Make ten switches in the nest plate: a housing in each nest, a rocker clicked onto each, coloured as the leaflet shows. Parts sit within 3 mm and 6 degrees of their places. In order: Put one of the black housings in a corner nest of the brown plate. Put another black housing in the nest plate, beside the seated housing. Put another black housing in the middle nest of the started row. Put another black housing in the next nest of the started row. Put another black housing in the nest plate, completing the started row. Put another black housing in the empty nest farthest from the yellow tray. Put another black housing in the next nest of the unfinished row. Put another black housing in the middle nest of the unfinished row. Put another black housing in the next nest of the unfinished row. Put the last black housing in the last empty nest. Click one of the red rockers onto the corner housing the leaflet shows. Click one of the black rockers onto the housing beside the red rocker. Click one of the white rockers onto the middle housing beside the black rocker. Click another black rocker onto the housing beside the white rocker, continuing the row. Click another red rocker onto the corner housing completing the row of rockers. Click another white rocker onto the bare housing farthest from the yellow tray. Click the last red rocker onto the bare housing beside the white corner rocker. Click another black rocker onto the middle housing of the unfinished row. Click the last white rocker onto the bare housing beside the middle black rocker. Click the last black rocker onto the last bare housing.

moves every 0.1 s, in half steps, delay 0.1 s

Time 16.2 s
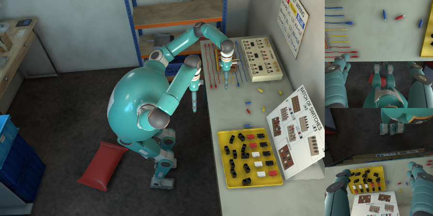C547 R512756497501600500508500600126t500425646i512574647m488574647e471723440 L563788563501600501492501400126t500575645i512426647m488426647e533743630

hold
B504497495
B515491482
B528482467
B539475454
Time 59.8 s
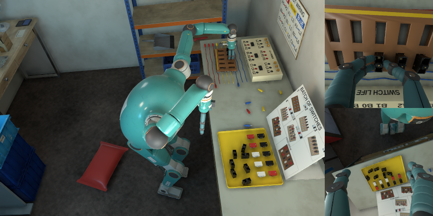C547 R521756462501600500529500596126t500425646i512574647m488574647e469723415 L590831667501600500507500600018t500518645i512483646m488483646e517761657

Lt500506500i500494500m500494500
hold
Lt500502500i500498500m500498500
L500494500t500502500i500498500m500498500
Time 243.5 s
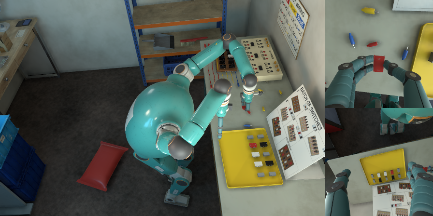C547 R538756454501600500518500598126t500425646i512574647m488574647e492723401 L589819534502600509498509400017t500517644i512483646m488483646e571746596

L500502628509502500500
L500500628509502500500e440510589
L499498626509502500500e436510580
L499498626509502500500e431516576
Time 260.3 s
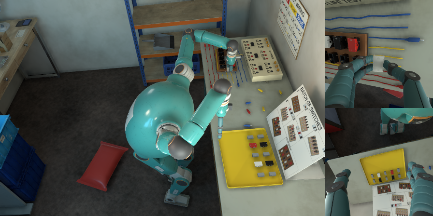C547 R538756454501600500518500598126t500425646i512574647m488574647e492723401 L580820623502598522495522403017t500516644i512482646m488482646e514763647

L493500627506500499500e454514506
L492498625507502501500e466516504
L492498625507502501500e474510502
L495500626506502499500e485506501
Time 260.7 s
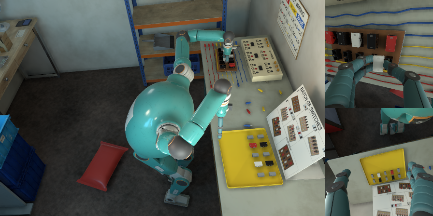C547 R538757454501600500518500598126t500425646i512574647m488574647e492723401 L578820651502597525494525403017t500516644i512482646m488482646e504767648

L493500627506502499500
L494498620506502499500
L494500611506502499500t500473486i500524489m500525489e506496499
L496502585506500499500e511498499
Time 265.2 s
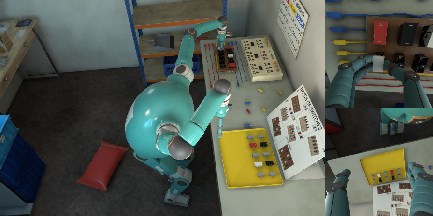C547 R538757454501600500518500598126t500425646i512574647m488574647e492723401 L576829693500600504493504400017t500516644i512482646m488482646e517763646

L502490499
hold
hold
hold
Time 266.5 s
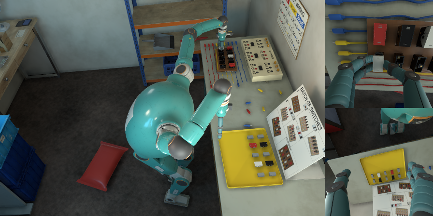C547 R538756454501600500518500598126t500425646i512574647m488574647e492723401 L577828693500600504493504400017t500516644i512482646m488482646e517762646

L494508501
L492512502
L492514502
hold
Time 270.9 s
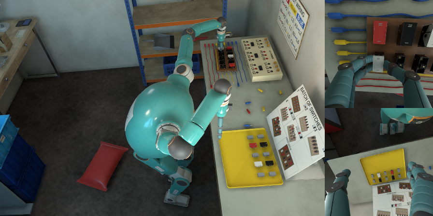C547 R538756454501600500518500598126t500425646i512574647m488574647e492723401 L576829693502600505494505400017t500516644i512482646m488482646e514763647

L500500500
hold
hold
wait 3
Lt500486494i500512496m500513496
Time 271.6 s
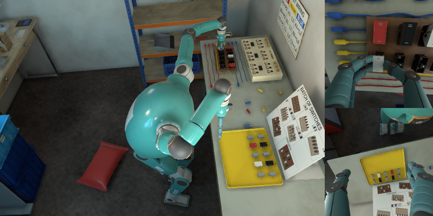C547 R538756454501600500518500598126t500425646i512574647m488574647e492723401 L576829693501600505494505400017t500516644i512482646m488482646e515762647

Lt500499500i500501500m500501500
Lt500501500i500499500m500499500
Lt500502500i500497500m500497500
Lt500503500i500497500m500497500
Lt500506500i500495500m500495500
Lt500507501
hold
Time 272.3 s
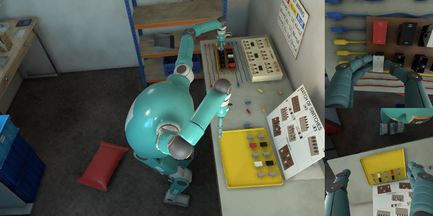C547 R538756454501600500518500598126t500425646i512574647m488574647e492723401 L576829693501600505494505400028t500522645i512477647m488477647e515762647

Lm500498500
Lt500502500i500499500
hold
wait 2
L500492500i500499500
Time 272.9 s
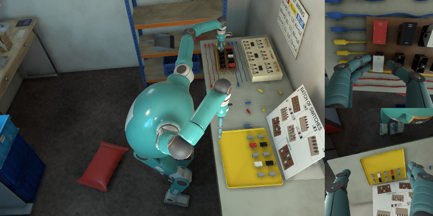C547 R538756454501600500518500598126t500425646i512574647m488574647e492723401 L576829693501600505494505400035t500527645i512475647m488475647e515762647

L500480500
L498464496
L499452489
L502460465e475506504
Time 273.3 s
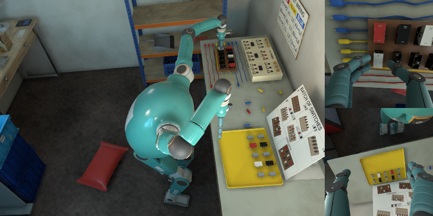C547 R538756454501600500518500598126t500425646i512574647m488574647e492723401 L576823692502600505493505400035t500527645i512474647m488475647e514762647

L505478435
L508490406499498498500
L507498386498498501500
L509500374e474508502
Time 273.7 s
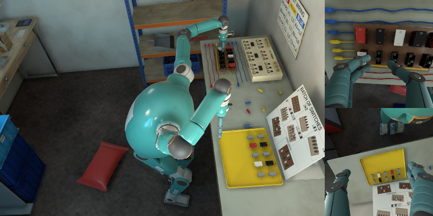C547 R538756454501600500518500598126t500425646i512574647m488574647e492723401 L577819677502600506494506400035t500527645i512474647m488474647e507763648

L509500369e487508502
L509500369496498500500e498504501
L509502369e511498499
L509502369e521496498
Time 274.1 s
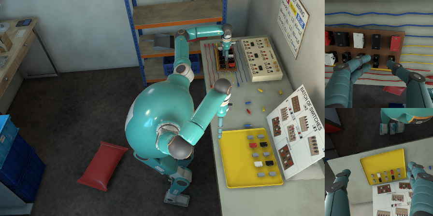C547 R538756454501600500518500598126t500425646i512574647m488574647e492723401 L579819645502600505495505400035t500527645i512474647m488474647e504764648

L510500371496498502500e532492497
L510500371e542486494
L509500372e554484491
L508500370e562482486
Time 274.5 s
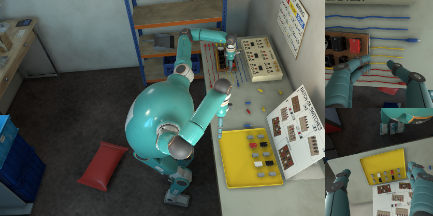C547 R538757454500600500518500598126t500425646i512574647m488574647e492723401 L581819621502600504496504400035t500527645i512474647m488474647e510762647

L509500369
L509502372496498502500
L509500372
L509500372
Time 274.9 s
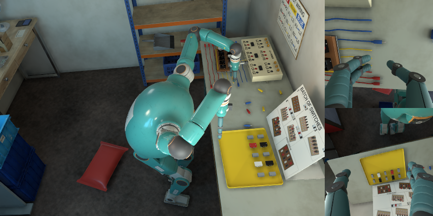C547 R538756454501600500518500598126t500425646i512574647m488574647e492723401 L583818594501600503497503400035t500527645i512474647m488474647e525758643

L509500372498498501500e594470443
L508500370e595466431
L509500372e590468422
L509502372e588476412
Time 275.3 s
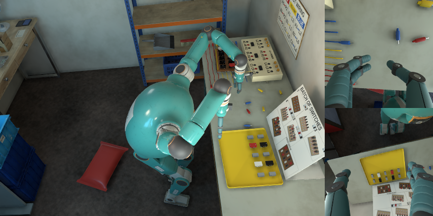C547 R538756454501600500518500598126t500425646i512574647m488574647e492723401 L585818566501600503498503400035t500527645i512474647m488474647e546752631

L509500372497498499500e580480405
L509498372e572484400
L509500372e564486393
L509502372496498502500e555492389
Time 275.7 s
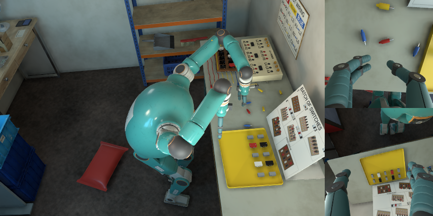C547 R538756454501600500518500598126t500425646i512574647m488574647e492723401 L587818538501600502499502400035t500527645i512474647m488474647e564747610

L508500370e546496384
L509498372e536500382
L509500372e527502381
L509502374
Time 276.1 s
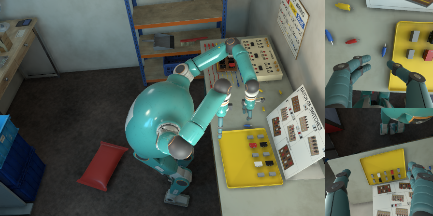C547 R538757454500600500518500598126t500425646i512574647m488574647e492723401 L589819511500600501499501400035t500527645i512474647m488474647e574746585

L508500375497498499500
L507500377
L507502386
L506512411
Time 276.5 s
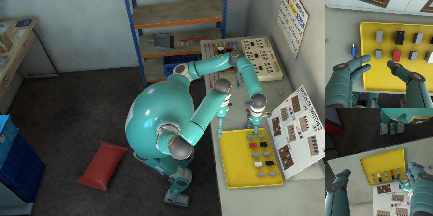C547 R538756454501600500518500598126t500425646i512574647m488574647e492723401 L590819484500600501500501400035t500527645i512474647m488474647e577749559

L504522442
L503530471497500499500
L503534492
L502526499
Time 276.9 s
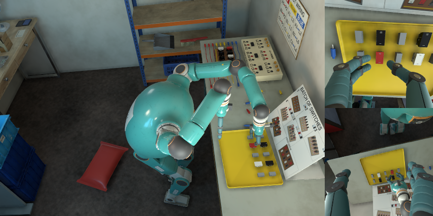C547 R538756454501600500518500598126t500425646i512574647m488574647e492723401 L591824473500600500500500400035t500527645i512474647m488474647e575754545

L500516500
hold
hold
hold
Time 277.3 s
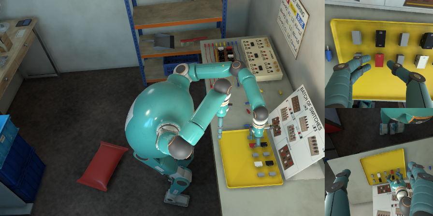C547 R538756454501600500518500598126t500425646i512574647m488574647e492723401 L591827473500600500500500400035t500527645i512474647m488474647e576756545

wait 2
L497502499e496492497
L495504498e497494495
L493506499
L495508498
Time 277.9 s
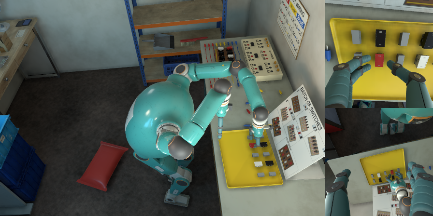C547 R538756454501600500518500598126t500425646i512574647m488574647e492723401 L590827472500600500500500400035t500527645i512474647m488474647e576755544

L497516499
L497520499
L497522499
L499518498t500496500i500504500m500505500
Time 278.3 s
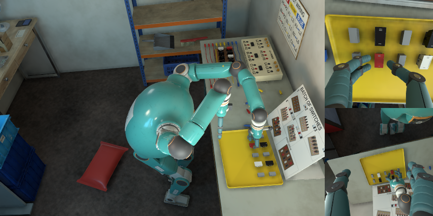C547 R538756454501600500518500598126t500425646i512574647m488574647e492723401 L590831472500600500500500400035t500527645i512474647m488474647e576757544

L500514500i500505500
L503510501t500496500i500505500m500505500
L500506500t500496500i500505500m500505500
L500502500t500500501i500501500m500501500
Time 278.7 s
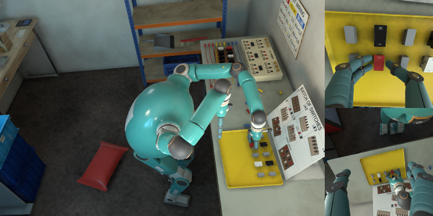C547 R538756454501600500518500598126t500425646i512574647m488574647e492723401 L590833472500600500500500400028t500523645i512478647m488479647e576758544

Lt500492498i500506498m500507498
Lt500497500i500502500m500501500
L500498500t500492497i500506498m500507498
L500492500t500487495i500511497m500511496
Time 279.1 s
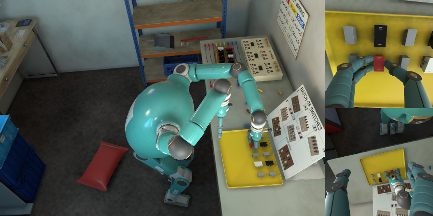C547 R538756454501600500518500598126t500425646i512574647m488574647e492723401 L590834472500600500500500400021t500519645i512481646m488482646e576758544

L500482500t500485494i500512496m500513495
L500470500t500487495m500511496
L500460500t500488496i500510497m500510497
L500454500t500489496i500509497
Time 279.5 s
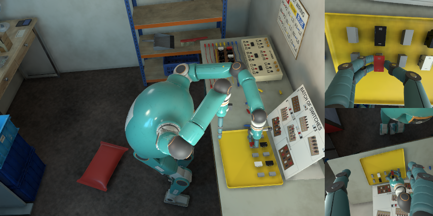C547 R538756454501600500518500598126t500425646i512574647m488574647e492723401 L590830472500600500500500400018t500518645i512483646m488483646e576756544

L500456500m500509497
L500466500t500490496i500508497
L500478500t500491497i500507498m500508498
L500488500
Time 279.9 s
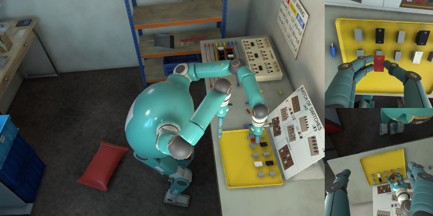C547 R538756454501600500518500598126t500425646i512574647m488574647e492723401 L590821472500600500500500400018t500518645i512483646m488483646e575752545

Lm500507498
Lt500492497
Lt500493498i500506498
Lt500490497i500508498m500508497
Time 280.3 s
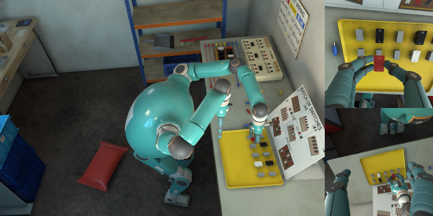C547 R538756454501600500518500598126t500425646i512574647m488574647e492723401 L590820472500600500500500400019t500519645i512482646m488483646e575752545

L499500507t500481492i500515495m500516494
L498500519503500501500t500471485i500523490m500523489
L498500548
L496500576504500500500t500471484i500523489m500524489
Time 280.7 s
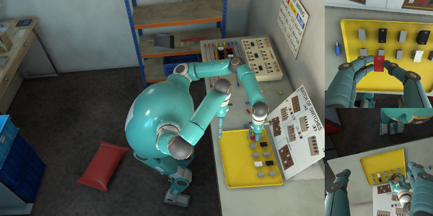C547 R538756454501600500518500598126t500425646i512574647m488574647e492723401 L589820475500600501500501400017t500518645i512483646m488484646e575751546

L495500604504500500500e508476590
L491500619504502500500t500472485e502474605
L491500626506502499500
L491500626507502501500
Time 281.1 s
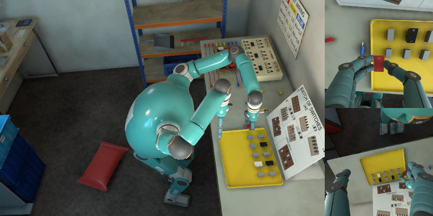C547 R538756454501600500518500598126t500425646i512574647m488574647e492723401 L588820498501600504500504400017t500517644i512483646m488484646e576747565

L492498625507502501500
L493500627507502501500
L491500628507502501500e465496608
L491500626507500501500e457498605
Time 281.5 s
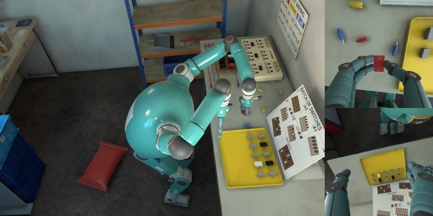C547 R538756454501600500518500598126t500425646i512574647m488574647e492723401 L586820526501600508498508400017t500517644i512483646m488484646e573745589

L492500625507500501500e450504604
L492500625507502501500e444510601
L491500628507502501500e434514599
L491500628507502501500e427518594
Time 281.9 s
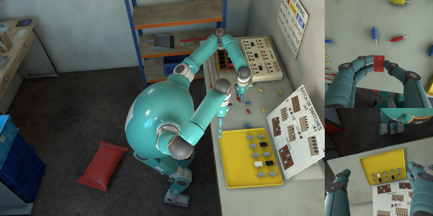C547 R538756454501600500518500598126t500425646i512574647m488574647e492723401 L584820553501599512497512401017t500517644i512483646m488484646e562746612

L492500625506502499500e421524588
L492498625506502499500e417526579
L491500626507500501500
L491500628507500501500
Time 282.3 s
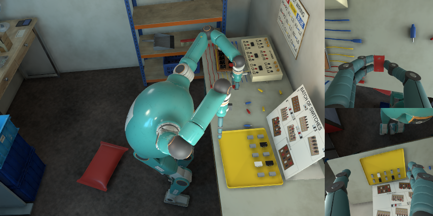C547 R538756454501600500518500598126t500425646i512574647m488574647e492723401 L582820580501599516496516401017t500517644i512483646m488484646e545751632

L492500625506502499500
L492500625506502499500
L491500626509502500500
L491500628e423532526
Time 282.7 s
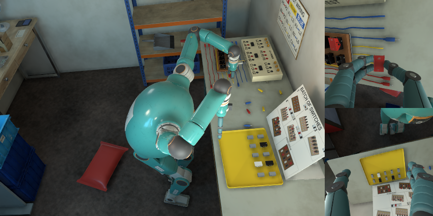C547 R538756454501600500518500598126t500425646i512574647m488574647e492723401 L580820607502598520495520402017t500517644i512483646m488484646e525758643

L491500626507502501500
L492500625506502499500
L491500626508502498500
L491500626508502498500e457514504
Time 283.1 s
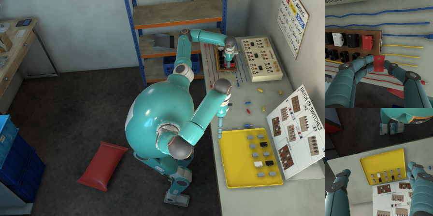C547 R538756454501600500518500598126t500425646i512574647m488574647e492723401 L578820635502597524494524403017t500517644i512483646m488484646e509763648

L492500625507502501500e468514503
L492500625506500499500e476508501
L492500621506500499500e482502500
L492500612506502499500e491500500
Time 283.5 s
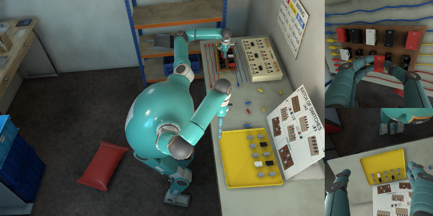C547 R538756454501600500518500598126t500425646i512574647m488574647e492723401 L576820662502596528494528404017t500517644i512483646m488484646e501766648

L495500586506502499500e496500500
L497504555
L500514527
L500520509503500501500
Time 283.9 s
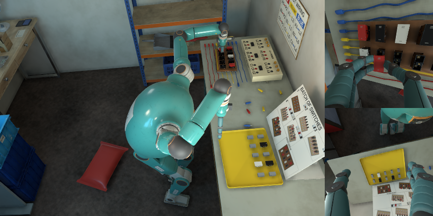C547 R538756454501600500518500598126t500425646i512574647m488574647e492723401 L575821679502595530493530405017t500517644i512483646m488484646e500766648

L500518500
L500512500502500499500
L500508500
hold
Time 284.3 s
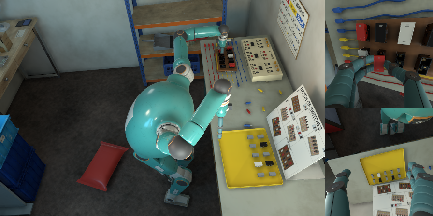C547 R538756454501600500518500598126t500425646i512574647m488574647e492723401 L575824679502595531493532405017t500517644i512483646m488484646e500766648

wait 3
L502502499
L502504499498502501500
L502506499
L502508499
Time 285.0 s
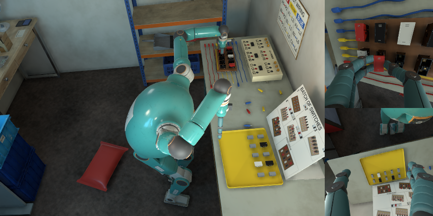C547 R538756454501600500518500598126t500425646i512574647m488574647e492723401 L575825679502595531492531405017t500517644i512483646m488484646e501766648

L500506500
L500506500
hold
L501502502
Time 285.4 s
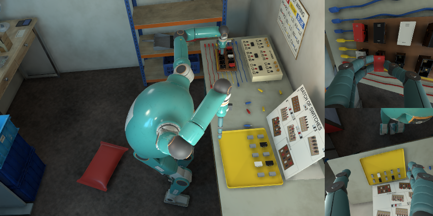C547 R538756454501600500518500598126t500425646i512574647m488574647e492723401 L575826679502595531492531405017t500517644i512483646m488484646e501765648

L500500504494500501500
L499500507487500502500
L499500507480500501500e512506501
L502500508474500502500
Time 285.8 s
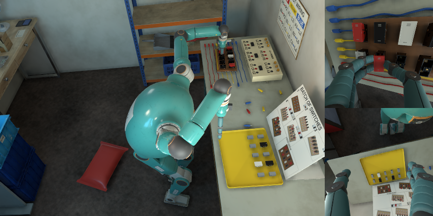C547 R538756454501600500518500598126t500425646i512574647m488574647e492723401 L575826680502596526492527404017t500517644i512483646m488484646e502765648

L502502508473500500500
L501504506476500501500
L499506503483500502500
L500506500491500500500
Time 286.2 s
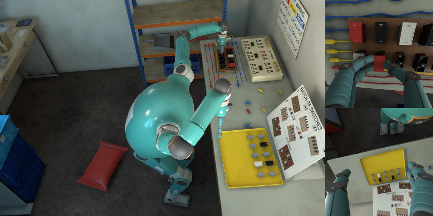C547 R538756454501600500518500598126t500425646i512574647m488574647e492723401 L575827681500600508492508401017t500517644i512483646m488484646e506766648

hold
L501502502
hold
Lt500473486i500524489
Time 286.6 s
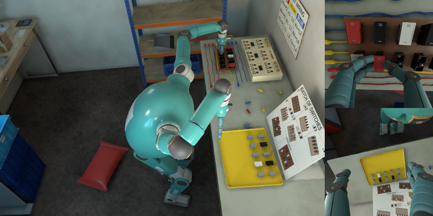C547 R538756454501600500518500598126t500425646i512574647m488574647e492723401 L576828681500600504492504400017t500517644i512483646m488484646e507766648

hold
L499504498
L499510498
L500516500
